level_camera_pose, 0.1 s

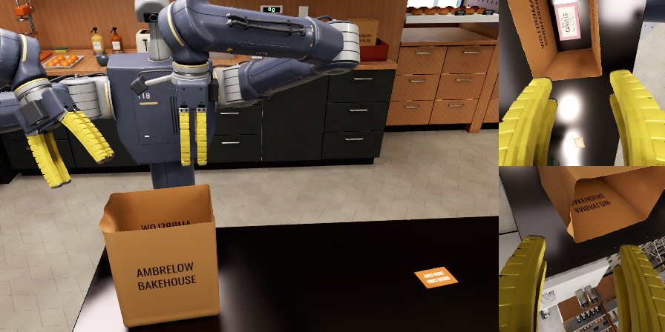R -314 369 630, 48 82 -32, 87 -47 10, 80. L -112 353 677, -5 100 0, -17 -1 99, 64. Camera 1662, 0 49 87, 100 0 0
R422592407548582468587453510080 L472588419495600500483499599064

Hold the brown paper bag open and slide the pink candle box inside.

R420590408548582467588453510080
